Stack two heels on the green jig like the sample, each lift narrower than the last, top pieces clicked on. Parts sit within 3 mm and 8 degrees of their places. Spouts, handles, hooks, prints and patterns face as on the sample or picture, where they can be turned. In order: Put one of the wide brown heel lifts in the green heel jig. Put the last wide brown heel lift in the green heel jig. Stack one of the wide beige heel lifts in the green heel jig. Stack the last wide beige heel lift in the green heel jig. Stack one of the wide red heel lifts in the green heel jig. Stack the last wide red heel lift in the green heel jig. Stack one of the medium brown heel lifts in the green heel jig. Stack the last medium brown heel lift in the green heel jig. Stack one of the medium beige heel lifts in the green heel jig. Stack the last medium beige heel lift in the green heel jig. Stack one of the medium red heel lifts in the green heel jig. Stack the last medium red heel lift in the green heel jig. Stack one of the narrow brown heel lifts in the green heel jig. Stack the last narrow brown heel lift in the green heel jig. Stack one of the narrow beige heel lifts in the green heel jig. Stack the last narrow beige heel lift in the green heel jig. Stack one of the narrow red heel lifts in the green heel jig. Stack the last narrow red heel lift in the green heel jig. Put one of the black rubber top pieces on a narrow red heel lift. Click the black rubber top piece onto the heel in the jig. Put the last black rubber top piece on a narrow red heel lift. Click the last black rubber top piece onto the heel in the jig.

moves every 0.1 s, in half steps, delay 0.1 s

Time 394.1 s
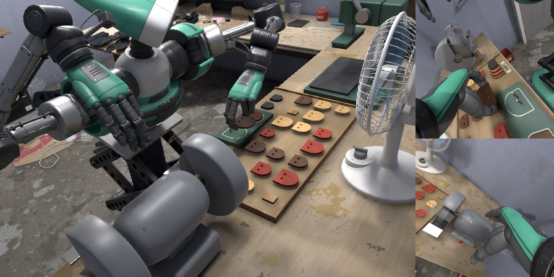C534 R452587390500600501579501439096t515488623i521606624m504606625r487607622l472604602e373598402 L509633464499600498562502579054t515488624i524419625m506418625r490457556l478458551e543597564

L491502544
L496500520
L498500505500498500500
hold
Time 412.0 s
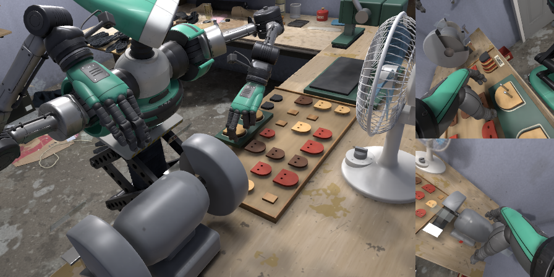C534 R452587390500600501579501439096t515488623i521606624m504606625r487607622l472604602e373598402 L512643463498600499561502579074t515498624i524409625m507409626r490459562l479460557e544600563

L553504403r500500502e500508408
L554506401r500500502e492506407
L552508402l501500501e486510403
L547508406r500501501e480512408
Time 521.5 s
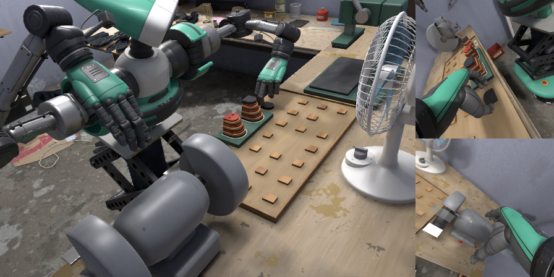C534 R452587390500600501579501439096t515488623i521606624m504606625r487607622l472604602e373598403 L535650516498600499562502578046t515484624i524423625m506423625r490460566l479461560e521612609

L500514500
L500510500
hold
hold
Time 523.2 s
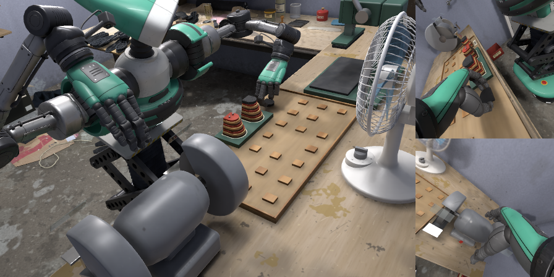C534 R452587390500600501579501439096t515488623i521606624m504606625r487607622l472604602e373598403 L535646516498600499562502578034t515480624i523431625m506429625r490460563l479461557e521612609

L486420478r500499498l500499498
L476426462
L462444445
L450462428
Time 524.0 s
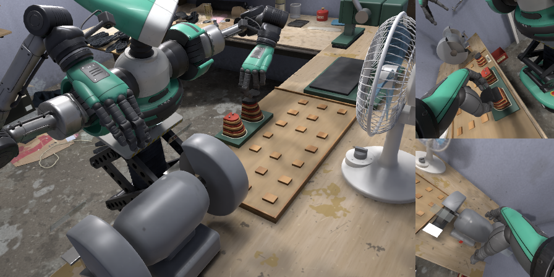C534 R452587390500600501579501439096t515488623i521606624m504606625r487607622l472604602e373597403 L520629493498600499562502579034t515480624i523431625m506430625r490459561l479460555e534606593

L446512421
L453514431
L466512450e514486454
L478508466e508490470
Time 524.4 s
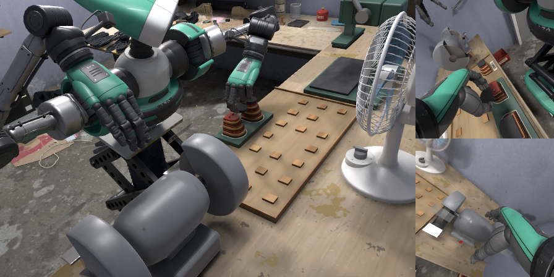C534 R452587390500600501579501439096t515488623i521606624m504606625r487607622l472604602e373598403 L509631478498600499562502578034t515480624i523431625m506430625r490459561l479460555e541603577

L489502485
hold
L500500500
hold
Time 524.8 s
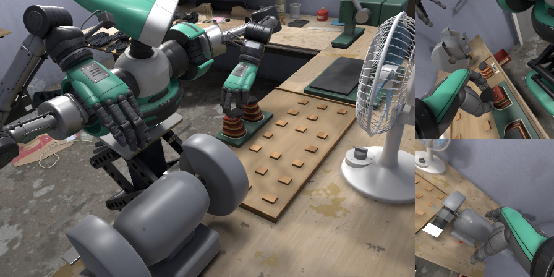C534 R452587390500600501579501439096t515488623i521606624m504606625r487607622l472604602e373598403 L507632475498600499562502579034t515480624i523431625m506430625r490459561l479460555e542601573

L498500501
L485498511500498500500t499495500i500503500
L473498519
L477502517500498500500
L490504507
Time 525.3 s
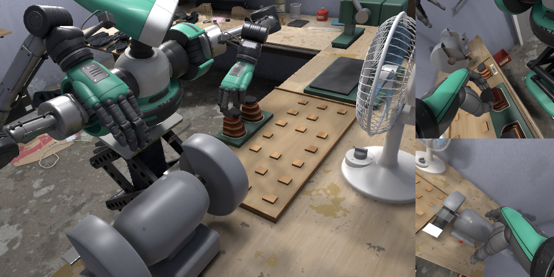C534 R452587390500600501579501439096t515488623i521606624m504606625r487607622l472604602e373598403 L504632477498600498561502579034t514480625i524431626m506429625r490459561l479460555e542601575

L498508501
L502508499
L500506500t501495499
L500504500
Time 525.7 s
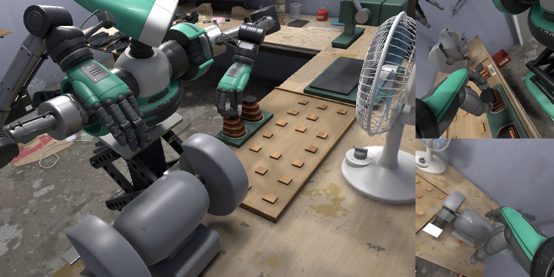C534 R452587390500600501579501439096t515488623i521606624m504606625r487607622l472604602e373598403 L503633477498600498561502579034t514480625i524431626m506429625r490459561l479460555e542602575

hold
hold
hold
L500502500t501498500i500501500m500501500
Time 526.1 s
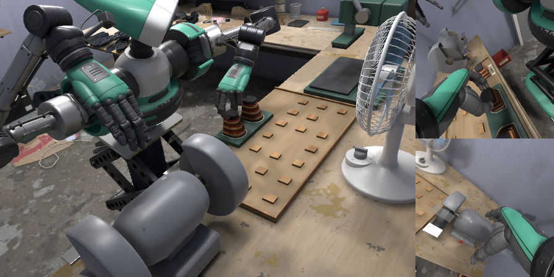C534 R452587390500600501579501439096t515488623i521606624m504606625r487607622l472604602e373598403 L503634477498600498561503579034t514480624i524431626m506429625r490459561l479460555e542602575

Lt499500500i500501500m500501500
L500502500t500501500i500499500m500499500
Lt500502500i500498500m500498500
L500496500t500502500i500497500m500497500
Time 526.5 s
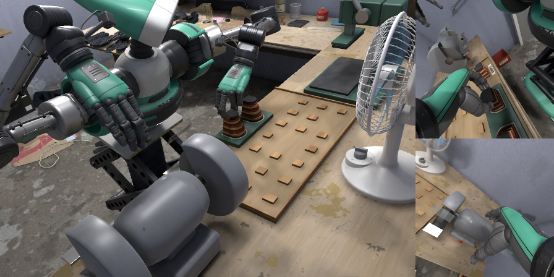C534 R452587390500600501579501439096t515488623i521606624m504606625r487607622l472604602e373598403 L503634477498600499561502579036t514481625i524430626m506429625r490459561l479460555e542602575

L500492500t500503500i500497500m500496500
L503488501i500494500r500500502l500500501
L504486500500502500500t500501500m500497500l500500502
hold
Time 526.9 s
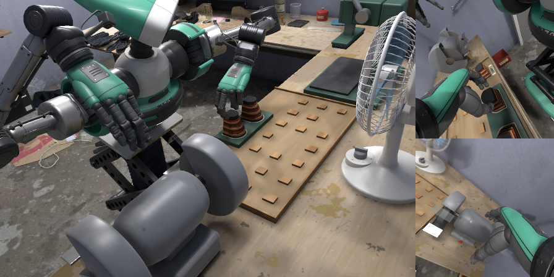C534 R452587390500600501579501439096t515488623i521606624m504606625r487607622l472604602e373598403 L503633477498600498561502579043t514483625i524426626m506425625r490459561l479460555e542602575

Li500500499r500500502l500500502
Lt501499500r500500502
hold
Lt500496500i500503500m500503500r500501502l501501502
Lt500491500i500508500m500508500
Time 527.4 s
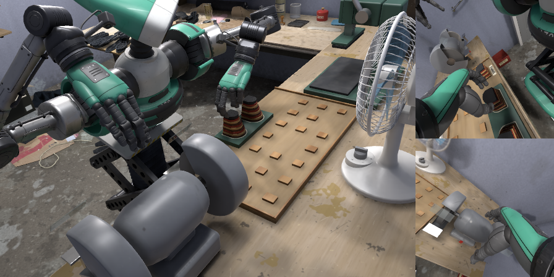C534 R452587390500600501579501439096t515488623i521606624m504606625r487607622l472604602e373598403 L503632477498600499561503579044t515483625i524424625m506423625r490459565l478460558e542602575

Lt500488500i500511500m500512500
Lt500488500i500512500m500512500
Lt500488500i500511500m500512500
Lt500496499i499502500m500502499
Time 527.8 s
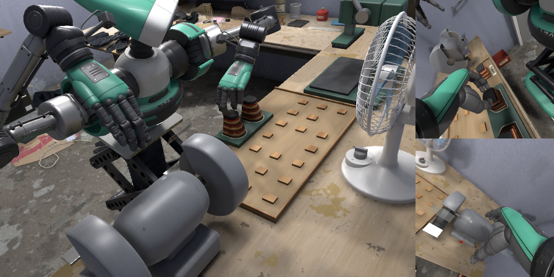C534 R452587390500600501579501439096t515488623i521606624m504606625r487607622l472604602e373598403 L503632477498600498561503579020t515471625i524436625m506436625r490460566l479461560e542602575

Lt502481493i498509497m500509496r500499498l500500498
Lt500497500i500504500m500504500r499500500l499500500
Lt501491498i500505499m500505499l500500499
Lt502482492i499510497m499509496r500500498l500500498
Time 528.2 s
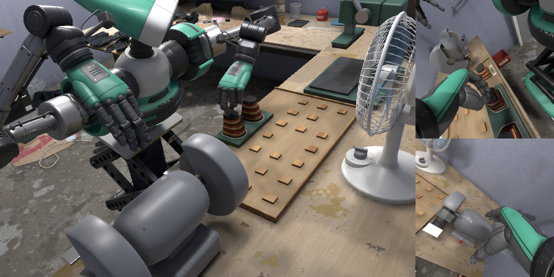C534 R452587390500600501579501439096t515488623i521606624m504606625r487607622l472604602e373598403 L503632477498600498561503579000t516459622i523444624m506444624r490460565l478461559e542602575

Lt499503502i500500501m500500501r500500501l501500501
Lt501493497i499504499m500504499r500499499l501500500
Lt499509503i500498501m501497503r500500502l500500502
Ll500500501
Li501498501
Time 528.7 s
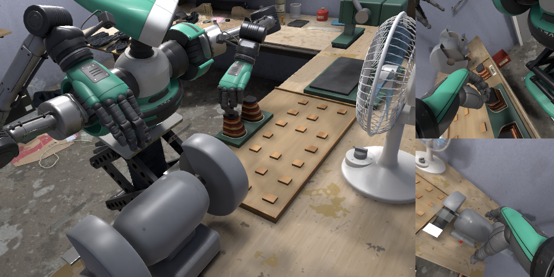C534 R452587390500600501579501439096t515488623i521606624m504606625r487607622l472604602e373598403 L503632477498600498561503579000t516456622i523446624m506447624r490460565l479461559e542602575

L500504500
L500508500
L500514500
L498520501
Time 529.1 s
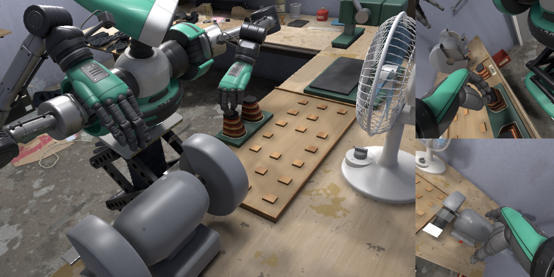C534 R452587390500600501579501439096t515488623i521606624m504606625r487607622l472604602e373598403 L503633477498600498561503579004t515463624i524444625m507444625r490460566l479461560e542602575

L498524501t500500501m499499500
L500530500502502499500
L500530500
L500532500
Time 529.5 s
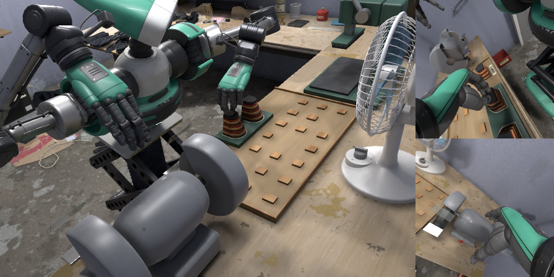C534 R452587390500600501579501439096t515488623i521606624m504606625r487607622l472604602e373598403 L503633477499600497561503579003t515463624i524444625m506445625r490460566l479461560e542602575

Lm500498501
hold
Lm501498501
Lt501500500
L502530499t501503500i500496500m501495501
L500514500t501510500i500490500m500488501
L500498500t501518500i501482500m500480501e499494503
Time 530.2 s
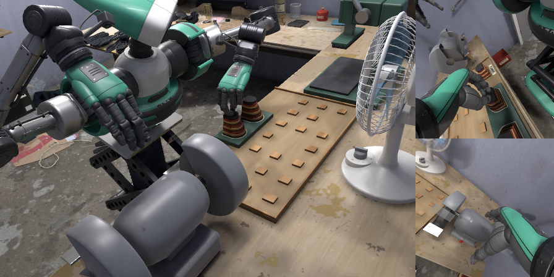C534 R452587390500600501579501439096t515488623i521606624m504606625r487607622l472604602e373598403 L503633477499600498562502579004t515463624i524443625m506444624r490460566l479461560e542602575

L500484500t501527500i500475500m500474500e498490501
L501472502t501531498i499477499m500473498e497486499
L500458504t500519499i499484500m500484499
L505444511t499513500i500487500m500489500
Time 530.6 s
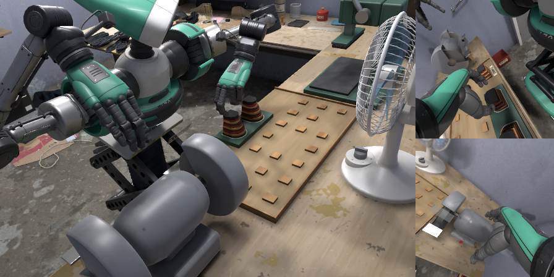C534 R452587390500600501579501439096t515488623i521606624m504606625r487607622l472604602e373598403 L504629477499600499562502579061t516491624i523417625m506414624r490460566l479461560e542601574

L514428526t499507501i500491501m500494501
L525418546
L535418563i500498500
L541426576e479494549
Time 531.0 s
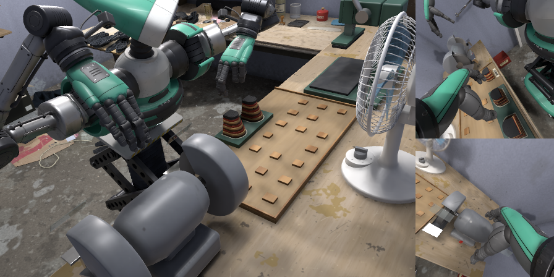C534 R452587390500600501579501439096t515488623i521606624m504606625r487607622l472604602e373598403 L507614484499600498562502579080t515501624i523406625m506406625r490460566l479461560e540598577

L543438579e478500552
L541452576e479504545
L532466560
L523480540
